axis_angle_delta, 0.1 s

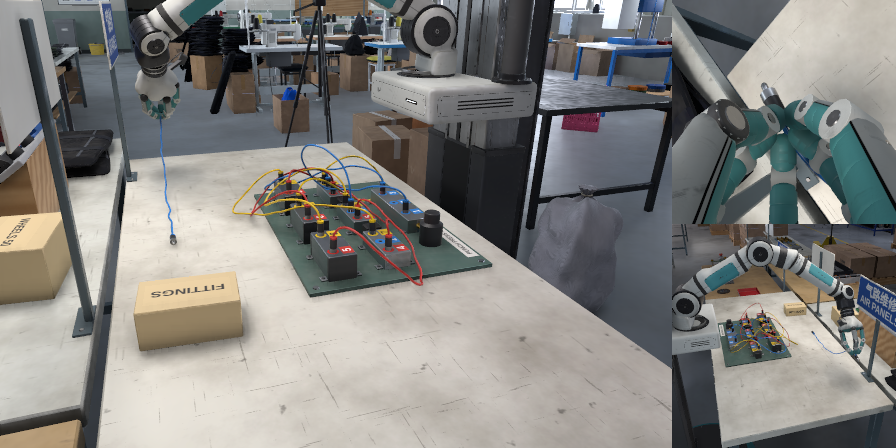R 705 -264 169, -3 -61 -79, 21 77 -60, 6, tips 0 -11 147, 12 -4 148, 7 9 147, -7 9 147, -12 -4 148. Base. Camera 738 1217 437, -31 -87 -39, -94 34 0

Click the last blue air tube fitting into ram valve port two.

position: -1.7 3.7 3.4; rotation: 0.21 -0.66 -0.72 7.3; gripper: 0.0; thumb: 0.0 0.0 0.0; index: -0.3 0.1 -0.1; middle: -0.3 -0.1 -0.1; ring: 0.5 -0.5 -0.3; little: 0.2 0.1 -0.1
base: 0.0 0.0 0.0
